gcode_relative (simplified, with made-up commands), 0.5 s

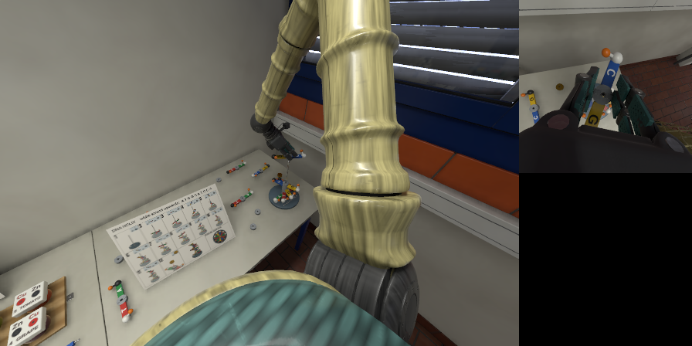R 522 -627 334, -32 -56 -77, -86 51 -1, 33. Base. Head -42 43. Camera 112 -56 841, 54 -49 -68, -67 -74 0

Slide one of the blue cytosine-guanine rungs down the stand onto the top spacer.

G91 G1 X-4.2 Y-1.9 Z-6.6 A0.1 B0.0 C-0.4 S23.0
